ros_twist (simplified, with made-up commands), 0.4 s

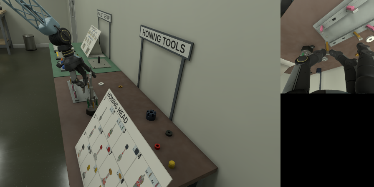R 699 -79 116, 16 -32 -93, 95 29 7, 6, tips 0 -15 175, 30 100 175, 0 15 177, -30 100 175. Camera 15 -759 580, 80 36 -48, 45 -89 9

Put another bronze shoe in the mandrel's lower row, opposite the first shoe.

twist: {linear: {x: -0.090, y: -0.178, z: 0.053}, angular: {x: -0.10, y: 0.00, z: -1.50}}
gripper: {position: 0.000}
thumb: {thumb_x: 0.000, thumb_y: 0.000, thumb_z: 0.000}
index: {index_x: 0.000, index_y: 0.000, index_z: 0.000}
middle: {middle_x: 0.000, middle_y: 0.000, middle_z: 0.000}
ring: {ring_x: 0.000, ring_y: 0.000, ring_z: 0.000}
